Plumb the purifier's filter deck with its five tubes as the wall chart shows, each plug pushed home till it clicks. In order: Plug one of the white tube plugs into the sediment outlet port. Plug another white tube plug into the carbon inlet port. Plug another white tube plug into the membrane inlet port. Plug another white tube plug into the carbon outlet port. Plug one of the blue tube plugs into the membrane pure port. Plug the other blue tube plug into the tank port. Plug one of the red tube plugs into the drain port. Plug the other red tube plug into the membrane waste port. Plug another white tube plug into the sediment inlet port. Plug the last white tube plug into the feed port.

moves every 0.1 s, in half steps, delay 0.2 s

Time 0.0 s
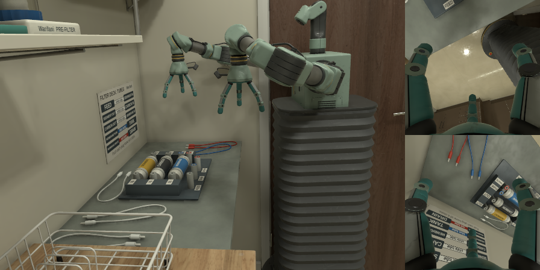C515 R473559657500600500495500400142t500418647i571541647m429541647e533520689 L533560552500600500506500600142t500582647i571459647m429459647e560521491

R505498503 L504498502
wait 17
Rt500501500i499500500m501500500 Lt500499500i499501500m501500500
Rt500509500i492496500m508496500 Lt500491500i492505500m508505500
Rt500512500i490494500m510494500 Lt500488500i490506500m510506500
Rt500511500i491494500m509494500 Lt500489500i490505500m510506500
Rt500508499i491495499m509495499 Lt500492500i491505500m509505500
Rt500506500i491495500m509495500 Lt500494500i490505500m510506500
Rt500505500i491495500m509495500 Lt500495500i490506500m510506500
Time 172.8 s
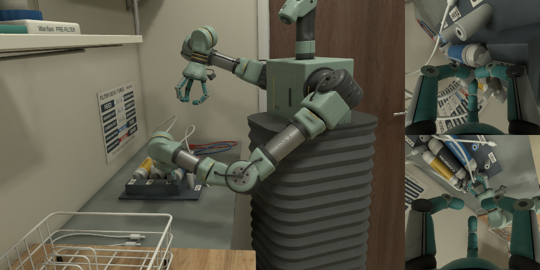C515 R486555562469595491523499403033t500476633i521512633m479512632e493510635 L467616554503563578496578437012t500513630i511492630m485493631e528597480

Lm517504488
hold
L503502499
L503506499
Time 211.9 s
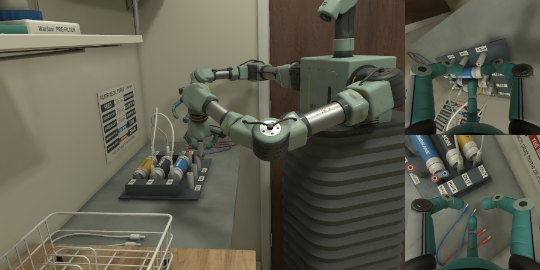C515 R472591647458583463459519589033t500475633i521512632m479512632e567541679 L497594537502590543495543410032t500524633i521487632m479487633e545565466

R506520523477544479500
R506522523479542480500
R506524523479542480500
R506528523479542480500
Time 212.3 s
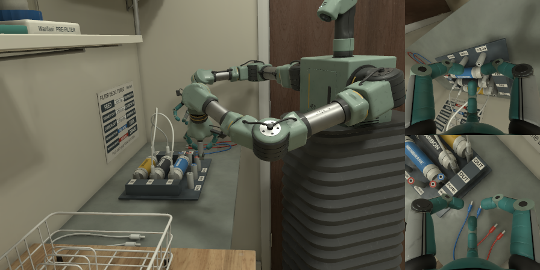C515 R472595651458583462483534592033t500475633i521512632m479512632e568541680 L497595537502590543495543410032t500524633i521487632m479487633e545565466

R506532523479542480500
R505536521477542479500
R505538521477542479500
R506542519477542479500
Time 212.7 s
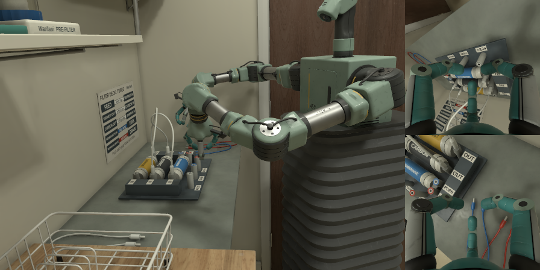C515 R473600655459583461508545589033t500475633i521512632m479512632e568542680 L497595537502590543495543410032t500524633i521487632m479487633e545565466

R506544519479544480500
R504550518479542480500
R504552518479542480500
R503556515479542480500
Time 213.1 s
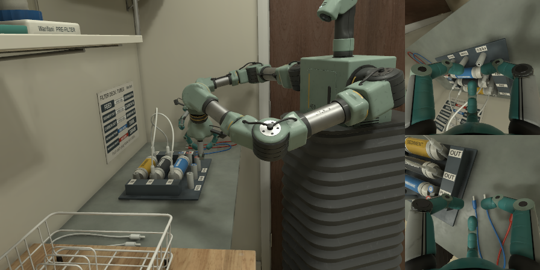C515 R473607657459582461530553579033t500475633i521512632m479512632e567543679 L497595537502590543495543410032t500524633i521487632m479487633e545565466

R503560513480540481500
R503564508483532485500
R502568505488524487500
R499566502
